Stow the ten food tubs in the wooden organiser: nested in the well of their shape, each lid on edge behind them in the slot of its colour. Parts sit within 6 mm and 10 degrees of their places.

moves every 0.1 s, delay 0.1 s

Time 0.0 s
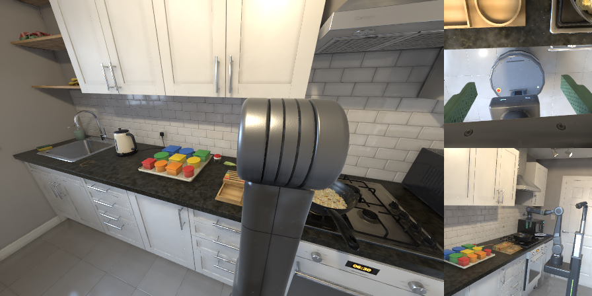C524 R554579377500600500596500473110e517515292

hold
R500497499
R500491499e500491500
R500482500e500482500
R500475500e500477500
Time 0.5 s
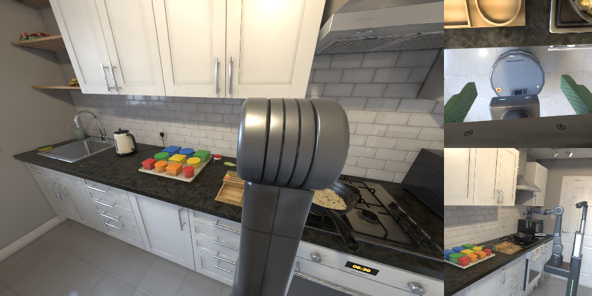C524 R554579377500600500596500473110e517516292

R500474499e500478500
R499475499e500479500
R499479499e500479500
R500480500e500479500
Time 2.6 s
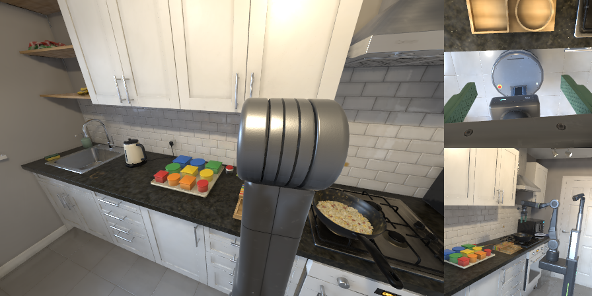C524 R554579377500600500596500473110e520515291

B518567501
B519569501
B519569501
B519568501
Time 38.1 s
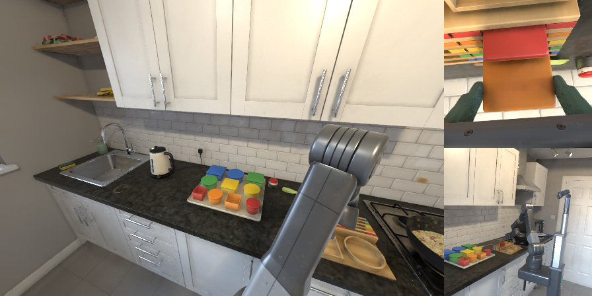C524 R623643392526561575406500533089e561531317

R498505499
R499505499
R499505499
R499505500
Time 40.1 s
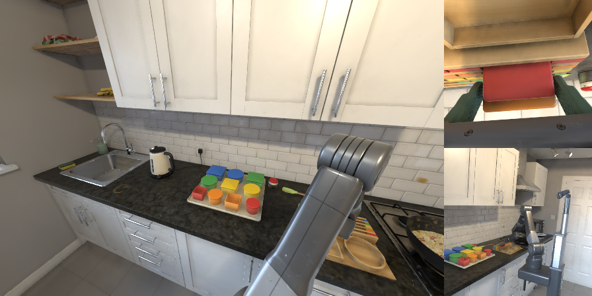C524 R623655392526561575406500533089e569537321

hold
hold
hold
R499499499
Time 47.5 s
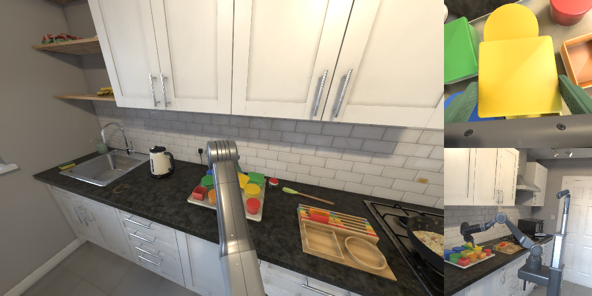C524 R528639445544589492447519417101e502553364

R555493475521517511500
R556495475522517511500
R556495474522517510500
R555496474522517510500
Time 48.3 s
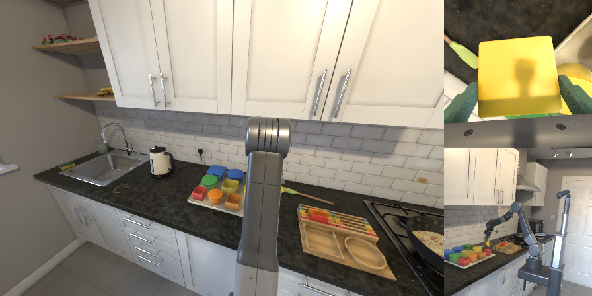C524 R575635425521591536409532473101e529529335

R555498471520516510500
R553500471519515509500
R550500472518514508500
R547501472516514508500
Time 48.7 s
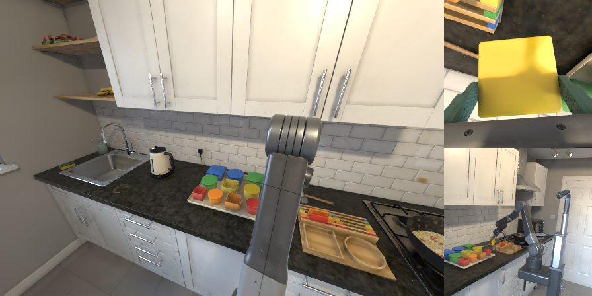C524 R598635413520580557402521504101e539527327

R544502472515513507500
R540504474514511507500
R535506476512509506500
R526509482509506504500
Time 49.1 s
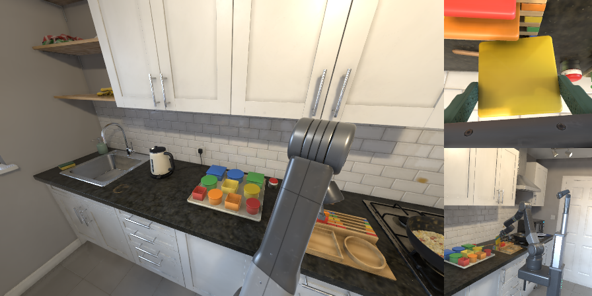C524 R617636402524567570404507526101e551528321

R515510488506504502500
R506507495503502501500
hold
hold
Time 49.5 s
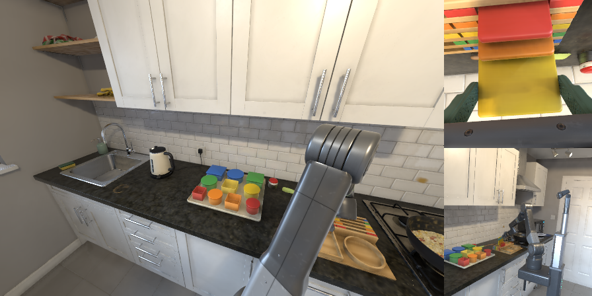C524 R625640397526562574405500533101e559531319

hold
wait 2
R497499499
R496499499
hold
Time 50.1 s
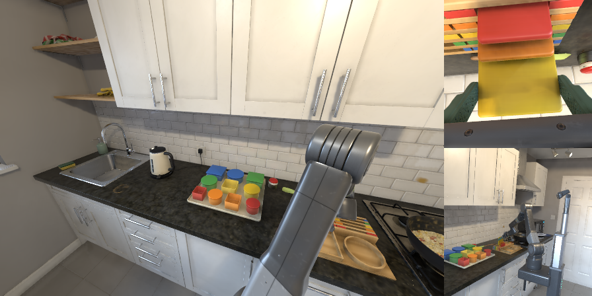C524 R625640397526562574406500533101e559531319

hold
hold
R499501499
R499503499501501500500
R499505499
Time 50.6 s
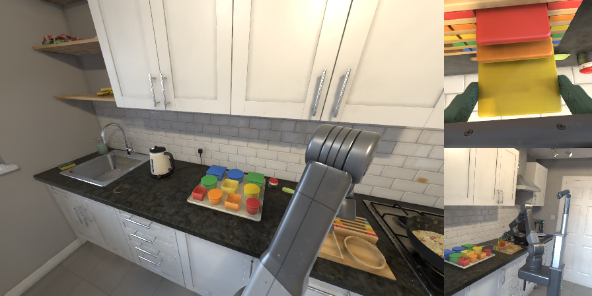C524 R625641397526561574406500533101e559531319

R499505499
R499505500
R498504500
R498504499
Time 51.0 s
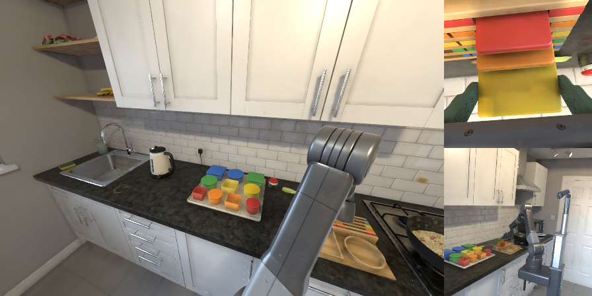C524 R625643397526561575406500534101e561532320

R498505499
R499505499
R499505500
R499505500
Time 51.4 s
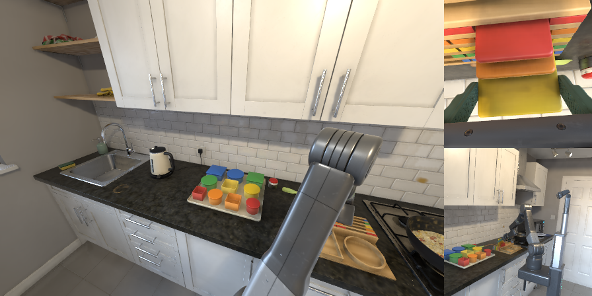C524 R625646397527561575406500534101e563533321

R499505499
R499504499
R498504499
R498505499
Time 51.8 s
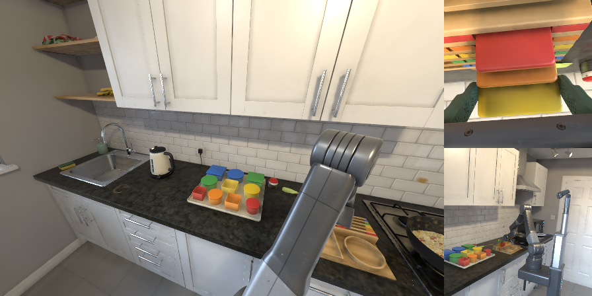C524 R625648397526561575406500533101e564535322

R498505499
R499505500
R499505500
R499505499
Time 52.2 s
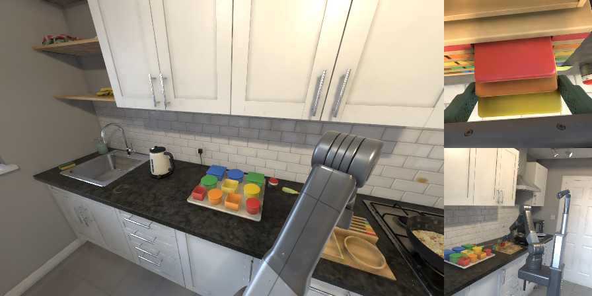C524 R625651397526561575406500534101e566536322

R499504499
R499504499
R499504499
R498503499
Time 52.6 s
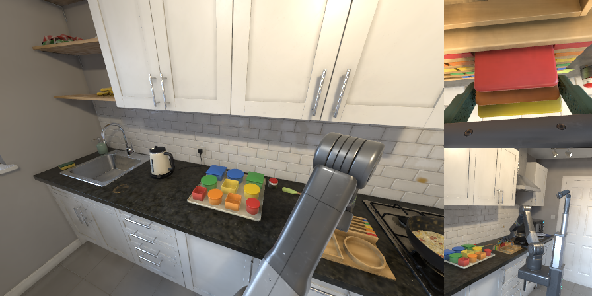C524 R625653397526561575406500533101e567537323

hold
hold
R499499500500500500500
hold
hold
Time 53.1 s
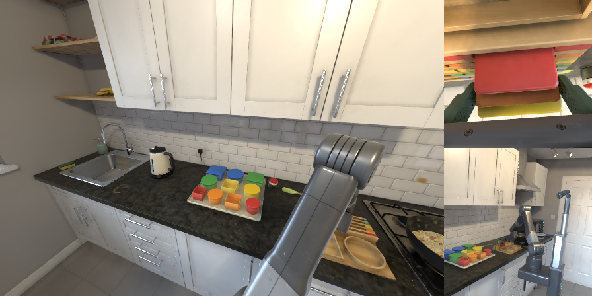C524 R625653397527560575406500534101e568537323

hold
R499499499500500500510
hold
hold
hold
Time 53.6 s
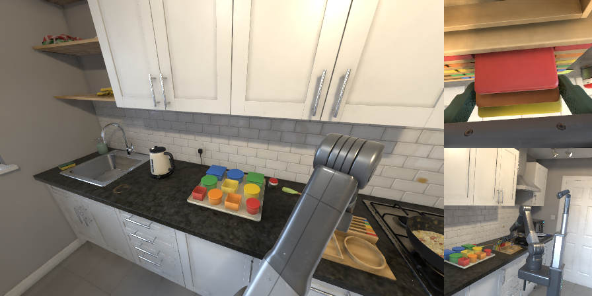C524 R625653397527561575406500534101e568537323

hold
hold
hold
R497492496
R495484492
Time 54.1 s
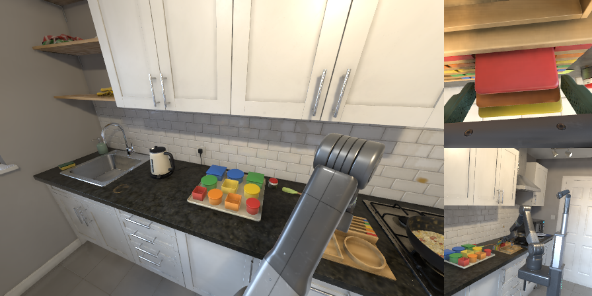C524 R625653397527561575406500534110e568537323

R494473487
R493466484
R493466484
R494471486
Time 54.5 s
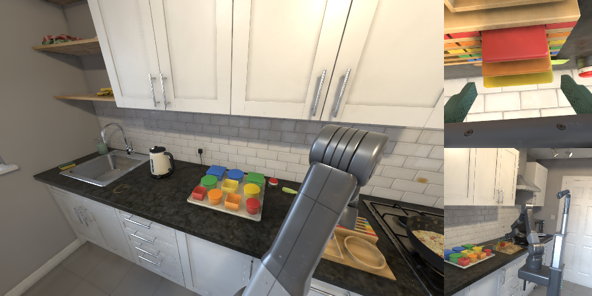C524 R623641391527561575406500534110e561531317

R496482491
R498492497
hold
hold
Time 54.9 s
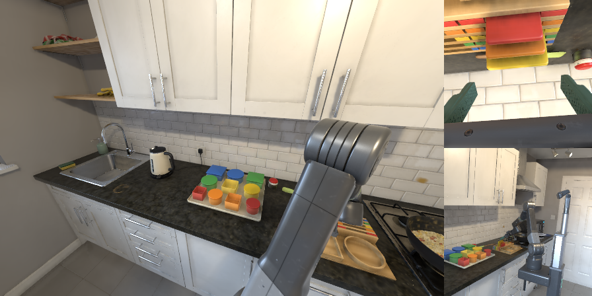C524 R622635388527561575406500534110e555527313

hold
hold
R495491499501501502460
R489484501501502505460
R478482513502503512460
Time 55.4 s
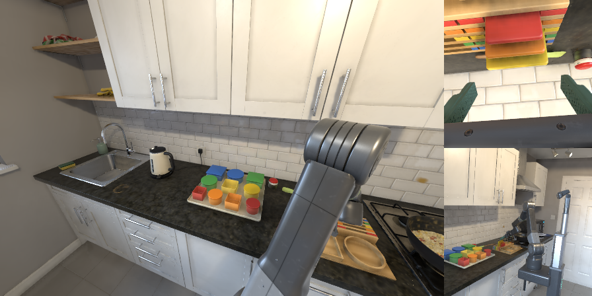C524 R621634388526561575406499534110e553526312

R469486528504505519500
R461493542505508526460
R456499551506509531460
R454504555507510534462
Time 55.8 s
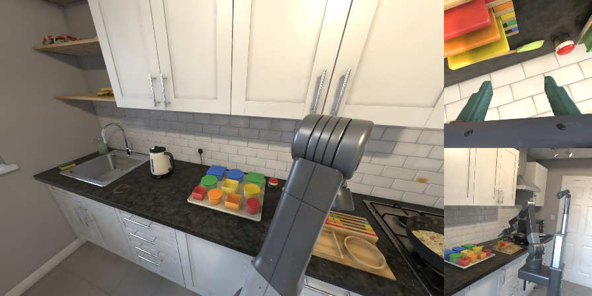C524 R610629399516563576413473540059e547524314

R454507555508511536500
R454508554508511537500
R455509552508511536500
R458510547507510533500
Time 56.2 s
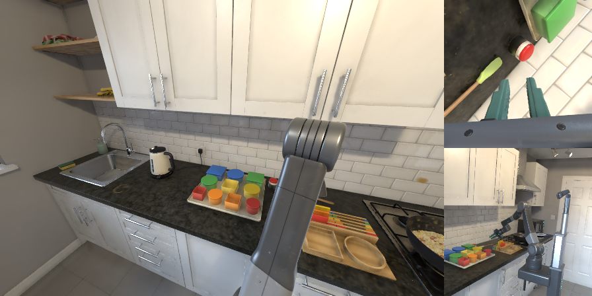C524 R590632423497558582445431547021e548529326

R462510541507509528500
R471510531506507522500
R479509521504504516500
R489505511502502509500
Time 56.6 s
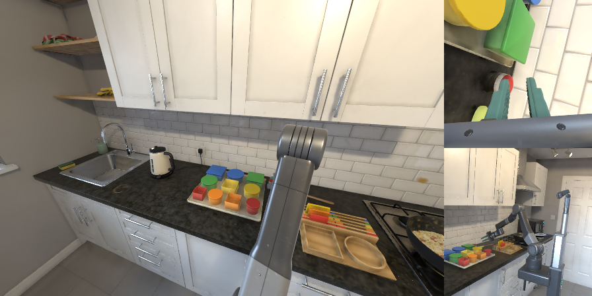C524 R575636440486547587485412545021e550536338

hold
hold
hold
hold
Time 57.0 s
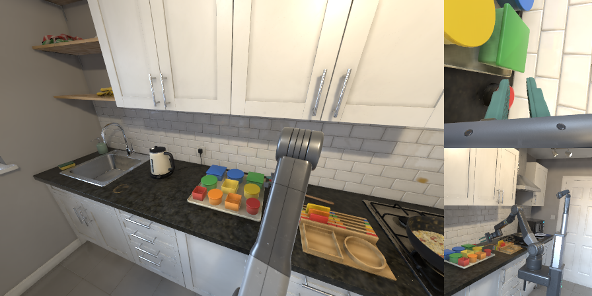C524 R572638443484544588493410543021e550538340

hold
R500500499
hold
R500499499
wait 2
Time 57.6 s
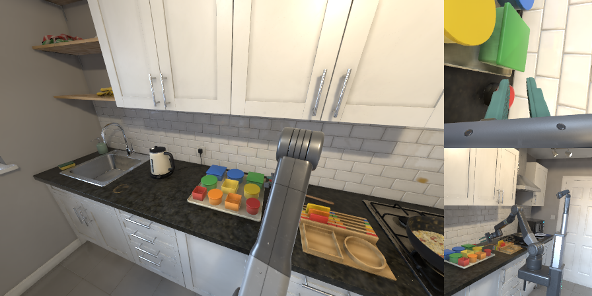C524 R572638443484544588493410543021e550538340

hold
R495509502500501500500
R491518506
R489523510500501500500
R490520512
